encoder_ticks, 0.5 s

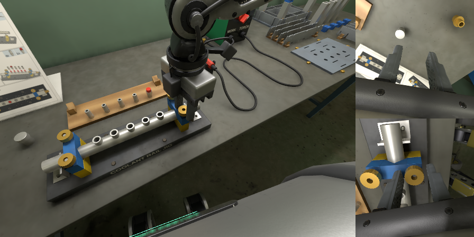R joints 125 33 -118 126 -70 69 152, 328 -107 110, 0 0 -100, -95 -32 0, 36. L joints 109 73 -81 116 -78 111 -101, 362 332 216, 8 6 -99, -56 83 0, 37. Torso joints 323. Base. Head -17 54. Camera 110 -22 387, 57 -18 -80, -30 -95 0
3472,2427,705,3478,1257,2830,3783,36,3284,2879,1128,3371,1155,3305,900,37,323,0,0,2048,1850,2657

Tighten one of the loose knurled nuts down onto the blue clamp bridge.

3400,2454,780,3478,1220,2890,3118,36,3284,2879,1128,3371,1155,3305,900,37,323,0,0,2048,1849,2656
